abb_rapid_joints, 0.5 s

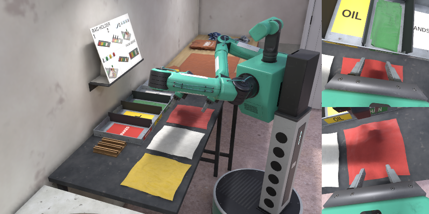R joints 103 -12 -101 119 -112 80 -70, 327 183 77, 41 20 -89, 43 -90 0, 62. L joints 114 53 -124 133 61 -78 110, 509 272 76, 45 21 -87, 44 -90 0, 62. Torso joints 553. Base. Camera -642 1429 922, 65 -59 -47, -69 -73 -3
T_ROB_R: MoveAbsJ [102.8,-12.3,-100.8,119.1,-112.2,80.3,-69.7], vmax, fine, tool0;
T_ROB_R: g_MoveTo 61.5;
T_ROB_L: MoveAbsJ [113.6,52.6,-123.7,132.8,60.8,-78.2,110.3], vmax, fine, tool0;
T_ROB_L: g_MoveTo 61.6;
Set_torso [553.1];
Set_base [0.0,0.0,0.0];

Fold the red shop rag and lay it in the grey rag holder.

T_ROB_R: MoveAbsJ [99.1,-14.2,-106.9,119.0,-117.9,78.6,-66.0], vmax, fine, tool0;
T_ROB_L: MoveAbsJ [105.3,51.8,-123.6,132.7,52.7,-78.5,114.3], vmax, fine, tool0;
Set_base [0.0,0.1,0.0];
